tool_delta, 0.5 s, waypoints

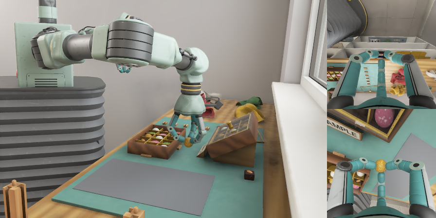R 87 299 876, 1 100 -1, -39 -1 -92, 23, tips 0 -21 133, 16 9 132, -16 9 133. L -194 154 1539, 0 100 0, -22 0 98, 15, tips 0 15 147, 14 -8 147, -13 -8 147. Base. Camera 384, 1 22 97, 100 -4 0

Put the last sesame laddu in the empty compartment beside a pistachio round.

R415400499500499541485t500504499i496499498m504497498 L500500500500499500501t500501500i499501500m501501500 B500500501
